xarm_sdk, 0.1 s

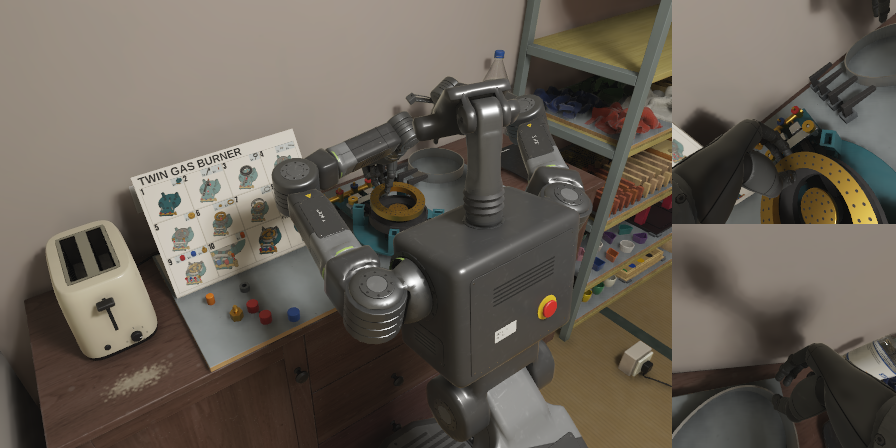R 713 -488 86, 0 0 -100, 77 -64 0, 18, tips 15 30 124, 23 63 126, 6 63 125, -10 40 66, -21 40 59. L 511 -127 131, -5 1 -100, -100 0 5, 14, tips 15 -30 125, 23 -60 125, 6 -60 124, -10 -43 56, -22 -42 51. Base. Camera -426 557 847, 71 -40 -59, -53 -85 -5
right.set_servo_cartesian([713.2, -488.3, 85.8, 179.9, -0.2, 50.5])
right.set_gripper_position(158)
right.move_thumb(14.7, 29.9, 124.3)
right.move_index(23.3, 62.7, 125.7)
right.move_middle(6.5, 62.9, 125.3)
right.move_ring(-9.9, 40.1, 66.4)
right.move_little(-21.2, 39.6, 59.2)
left.set_servo_cartesian([510.8, -127.5, 130.6, 177.3, 0.5, -89.9])
left.set_gripper_position(127)
left.move_thumb(14.8, -30.4, 124.5)
left.move_index(23.2, -59.6, 124.6)
left.move_middle(6.2, -60.0, 124.1)
left.move_ring(-10.2, -43.0, 55.6)
left.move_little(-21.9, -41.5, 50.7)
base.move(0.0, 0.0, 0.0)

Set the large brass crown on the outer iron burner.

right.set_servo_cartesian([713.4, -488.0, 85.8, 179.9, -0.3, 50.5])
right.set_gripper_position(157)
right.move_thumb(14.9, 29.6, 124.2)
right.move_index(23.3, 62.8, 125.7)
right.move_middle(6.5, 63.1, 125.4)
right.move_ring(-10.0, 39.5, 65.8)
right.move_little(-21.7, 39.5, 58.4)
left.set_servo_cartesian([513.5, -127.1, 121.3, 176.9, 0.5, -89.9])
left.set_gripper_position(2)
left.move_thumb(17.8, -66.1, 107.7)
left.move_index(21.7, -46.4, 119.6)
left.move_middle(5.6, -49.5, 119.9)
left.move_ring(-10.3, -43.2, 55.1)
left.move_little(-21.5, -41.5, 50.7)
base.move(-0.2, 0.0, 0.0)
